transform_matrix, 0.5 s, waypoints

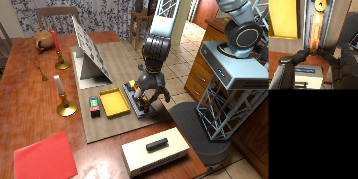R 548 241 103, 1 -1 -100, -93 -37 0, 20, tips 0 -23 175, 30 103 173, 0 21 178, -30 99 174. Camera 681 741 648, -10 -72 -68, -100 7 7
matrix: 0.369 -0.929 0.006 0.548 -0.929 -0.369 -0.005 0.241 0.007 -0.003 -1.000 0.103; gripper: 0.020; thumb: 0.000 -0.023 0.175; index: 0.030 0.103 0.173; middle: 0.000 0.021 0.178; ring: -0.030 0.099 0.174

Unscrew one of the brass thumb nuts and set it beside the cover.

matrix: 0.133 -0.991 0.002 0.548 -0.991 -0.133 -0.006 0.240 0.006 -0.001 -1.000 0.105; gripper: 0.022; thumb: 0.000 -0.024 0.175; index: 0.030 0.103 0.174; ring: -0.030 0.101 0.173
